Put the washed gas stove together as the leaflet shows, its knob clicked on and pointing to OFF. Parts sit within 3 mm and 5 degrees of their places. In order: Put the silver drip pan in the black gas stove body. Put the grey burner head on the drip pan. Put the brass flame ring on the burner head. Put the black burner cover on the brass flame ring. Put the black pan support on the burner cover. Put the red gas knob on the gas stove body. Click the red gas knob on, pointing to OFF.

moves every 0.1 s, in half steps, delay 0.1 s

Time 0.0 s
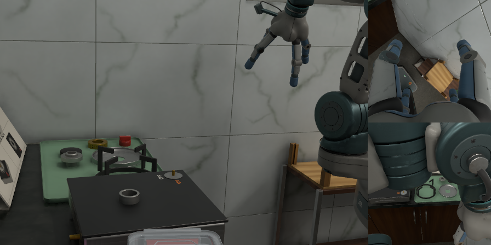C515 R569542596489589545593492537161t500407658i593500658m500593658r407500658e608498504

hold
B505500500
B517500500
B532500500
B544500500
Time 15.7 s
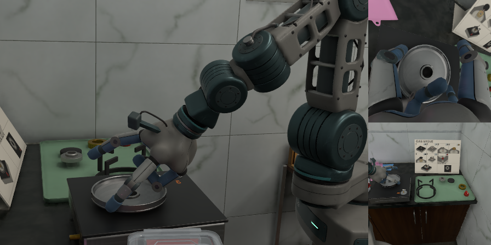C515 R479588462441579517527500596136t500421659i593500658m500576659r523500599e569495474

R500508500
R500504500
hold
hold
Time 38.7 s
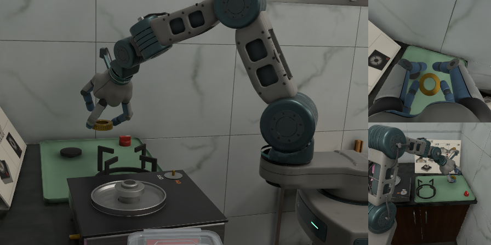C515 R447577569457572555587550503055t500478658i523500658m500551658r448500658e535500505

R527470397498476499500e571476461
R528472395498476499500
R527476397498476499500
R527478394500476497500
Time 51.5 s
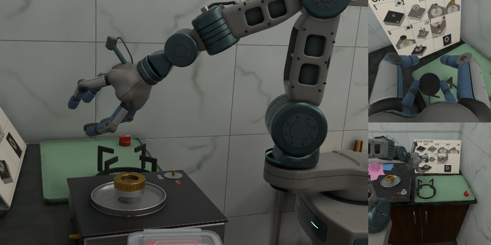C515 R453564507424561521560556557078t500453657i547500658m500550658r450500658e569495491

R545484403m500481496r519500496
R545488403
R546490402m500480495r520500495
R546494402
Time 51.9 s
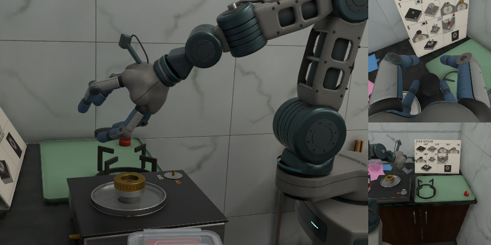C515 R463561486424561521560556557078t500453657i547500658m500550658r450500658e578496484

R545502406m500479495r521500495
R542512411
R536522424m500479495
R527526442m500478495r522500495
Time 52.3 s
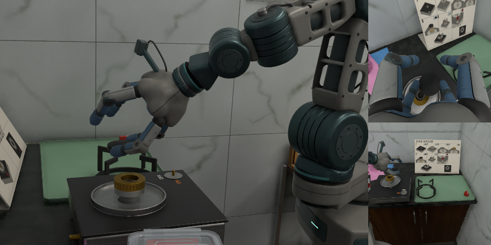C515 R472563467424561521560556557077t500453657i547500658m500550658r450500658e580495478

R517528465r522500494
R508524483m500477495r523500494
R503518492
R501510498m500476494r523500494
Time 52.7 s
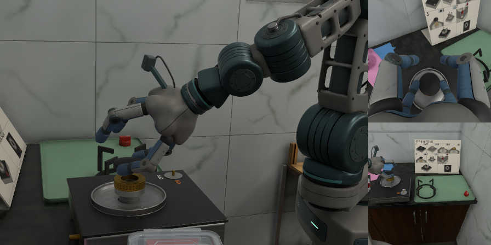C515 R474568462424561521561556557077t500453657i547500658m500550658r451500658e579495474

R500506500r524500494
hold
Rm500475494
Rr525500494
Rr525500493
Rm500474493r526500493
R502502501e505500494
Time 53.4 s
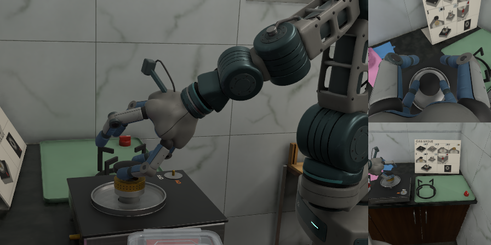C515 R474569462424561521561556557077t500453657i547500658m500549658r451500658e578495474

R502506501m500473493e506500489
R502510501r527500493e503500490
R502512501e500500490
R502512501m500472493e499500489
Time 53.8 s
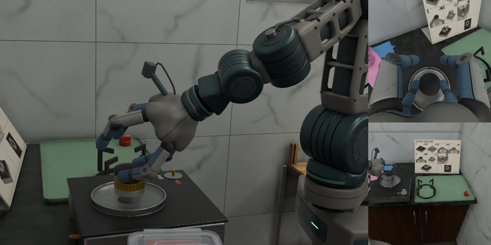C515 R475571463424562521561556557077t500453657i547500658m500549658r451500658e579495472

R500510500r528500492e499500489
R500510500m500471492e499500489
R500508500r529500492e499500492
hold
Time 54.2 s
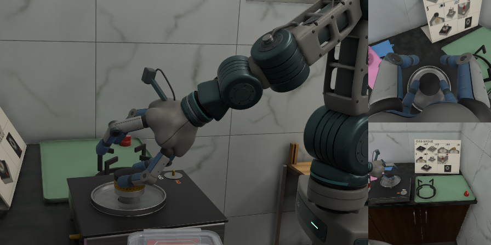C515 R475573463424561521560556557077t500453657i547500658m500549658r451500658e578495470

Rm500471492
Rm500470492r530500492
Rm500470491r530500491
Rt500487500i512500500m500482495r518500495
R500502500t500477500i523500500m500495499r505500499
R500500500m500499500r501500500
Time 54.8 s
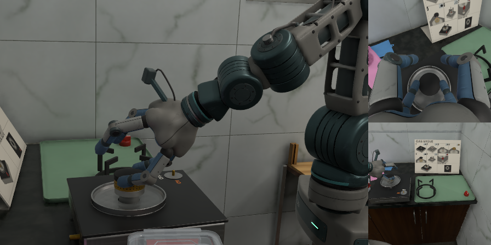C515 R474573463424561521560556557089t500442658i556500658m500550658r450500658e578495470

R500500500m500502500r498500500e506500492
R500500500m500505500r494500500e506500489
R500498500m500509500r491500500e505500491
R497498500m500511500r489500500e505500494
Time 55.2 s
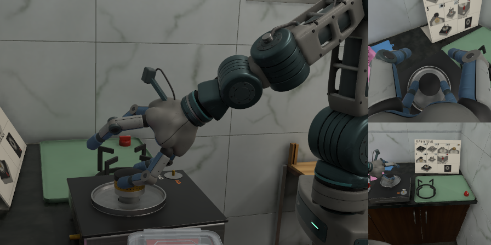C515 R474573463424562521561556557105t500431657i569500658m500555658r445500658e579495468

Rm500513500r487500500e504500495
R500498500m500511500r489500500
Rm500508500
hold
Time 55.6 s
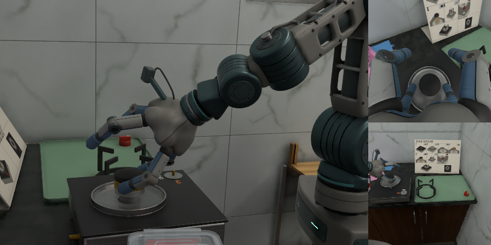C515 R474572463424562521561556557118t500431657i570500658m500568658r432500658e580495467

hold
Rr499500500
R500496500t500488500i512500500m500512500r487500500
R500490500t500483501i521500500m500521500r478500500
R500476503502498501500
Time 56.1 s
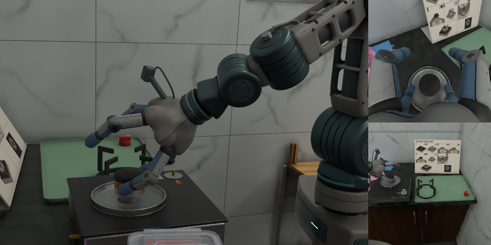C515 R474572463424562521561556557139t500421658i579500658m500578658r421500658e580495468

R499458507504496501500t500489499m500512499
R498442516510490497500t500494499
R498430529518480494500
R496432545524470486500
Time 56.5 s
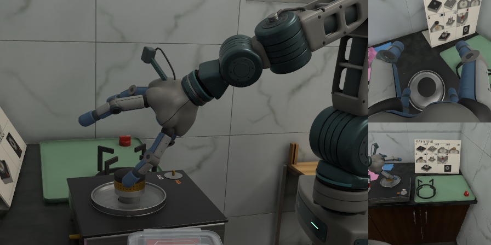C515 R474560466423561519556550566161t500410657i591500658m500590658r409500658e587495473

R495444562528462477500
R493464573533456470500
R492482582533452470500
R491500587533450470500
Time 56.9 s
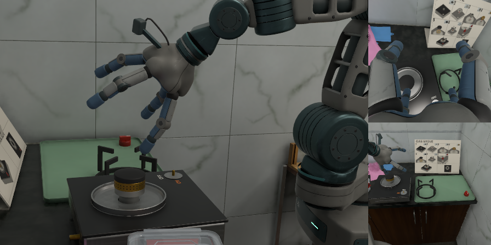C515 R473552480432572512538522590161t500409657i591500658m500590657r409500658e589497479

R490516588531448471500
R491528587529448469500e446494521
R492534588528446471500e436490526
R492542585525446471500
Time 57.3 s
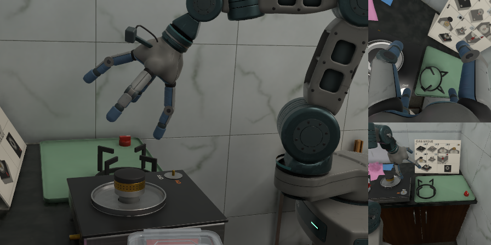C515 R472557499446584505502495600161t500409657i591500658m500590657r409500658e578496484

R492548585522444472500
R492556582521444470500
R491562577519444472500
R491566567517448475500
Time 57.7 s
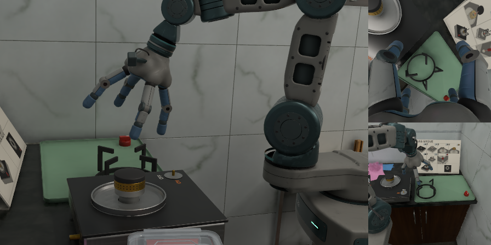C515 R471569516464593500459484590161t500409657i591500658m500590657r409500658e562495495

R494568556513456477500
R496564540509468479500
R498554526505480486500
R497538513503490492500
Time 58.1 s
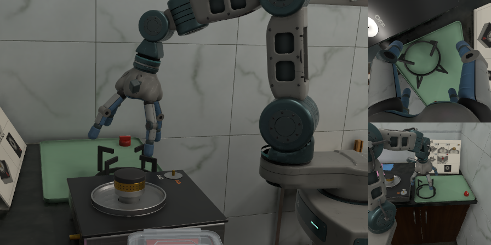C515 R470583525478598499435486575161t500409657i591500658m500590657r409500658e548495503

R500522503
R500510500
hold
hold
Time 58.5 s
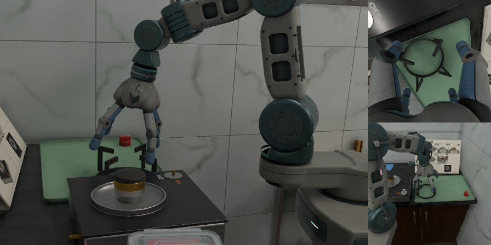C515 R470586526480598499434487574161t500409657i591500658m500590657r409500658e547496504

hold
R500508500501500496500
R498520499500500490500
R496538499500500480500
R496550502500500474500
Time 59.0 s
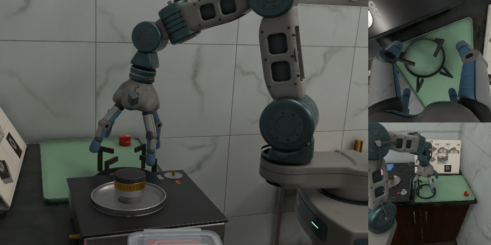C515 R470589526485599500433490574161t500409657i591500658m500590657r409500658e541497505

R496558502500500477500
R498558503502500484500
R499548502502500491500
R497536500
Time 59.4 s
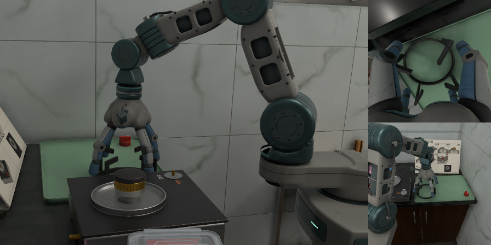C515 R470601526500600500433500574161t500409657i591500658m500590657r409500658e530502508

R498522503
R495512506
R493506509
R493506509
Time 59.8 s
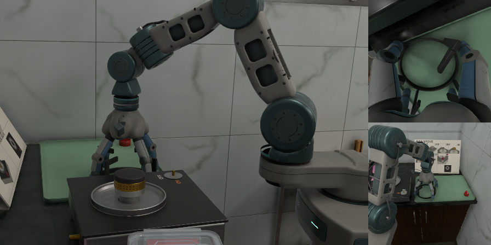C515 R469605527500600500433500574161t500409657i591500658m500590657r409500658e527503509

R493508509
R491508508t500502501
R492508507t500504502
R495508506t500506502r501500500
